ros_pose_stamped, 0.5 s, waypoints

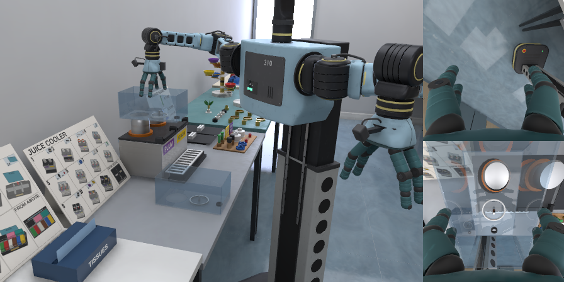R 273 -514 360, 1 0 -100, -72 -70 0, 112, tips 19 -75 125, 19 77 124, -19 78 124, -19 -75 125. L 234 526 379, 0 0 -100, 0 -100 0, 112, tips 19 66 131, 19 -66 131, -19 -66 131, -19 66 131. Base. Camera 823 912 677, -48 -82 -33, -87 50 2
right_pose: {position: {x: 0.2727, y: -0.5143, z: 0.3603}, orientation: {x: -0.922, y: 0.388, z: -0.004, w: 0.000}}
right_gripper: {position: 0.1117}
right_thumb: {thumb_x: 0.0189, thumb_y: -0.0750, thumb_z: 0.1249}
right_index: {index_x: 0.0186, index_y: 0.0771, index_z: 0.1238}
right_middle: {middle_x: -0.0186, middle_y: 0.0776, middle_z: 0.1238}
right_ring: {ring_x: -0.0186, ring_y: -0.0752, ring_z: 0.1250}
left_pose: {position: {x: 0.2344, y: 0.5263, z: 0.3785}, orientation: {x: 1.000, y: 0.000, z: -0.001, w: 0.000}}
left_gripper: {position: 0.1117}
left_thumb: {thumb_x: 0.0186, thumb_y: 0.0661, thumb_z: 0.1310}
left_index: {index_x: 0.0186, index_y: -0.0661, index_z: 0.1310}
left_middle: {middle_x: -0.0186, middle_y: -0.0661, middle_z: 0.1310}
left_ring: {ring_x: -0.0186, ring_y: 0.0661, ring_z: 0.1310}
base: {forward: 0.0000, left: 0.0000, turn_left: 0.000}

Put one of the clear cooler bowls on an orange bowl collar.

right_pose: {position: {x: 0.2690, y: -0.5197, z: 0.3570}, orientation: {x: -0.922, y: 0.388, z: -0.001, w: -0.005}}
right_thumb: {thumb_x: 0.0188, thumb_y: -0.0451, thumb_z: 0.1333}
right_index: {index_x: 0.0186, index_y: 0.0288, index_z: 0.1331}
right_middle: {middle_x: -0.0186, middle_y: 0.0247, middle_z: 0.1328}
right_ring: {ring_x: -0.0186, ring_y: -0.0312, ring_z: 0.1330}
left_pose: {position: {x: 0.2347, y: 0.5267, z: 0.3782}, orientation: {x: 1.000, y: 0.000, z: -0.001, w: 0.001}}
base: {forward: 0.0001, left: 0.0002, turn_left: 0.000}
